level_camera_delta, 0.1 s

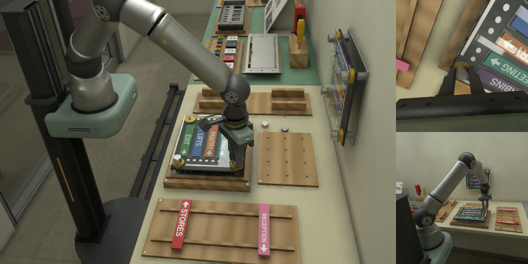R 58 711 839, 0 100 0, -44 0 90, 24. Base. Camera 786, -4 59 81, 100 7 0

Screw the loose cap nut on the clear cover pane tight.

R500499500500500500515 B500500500
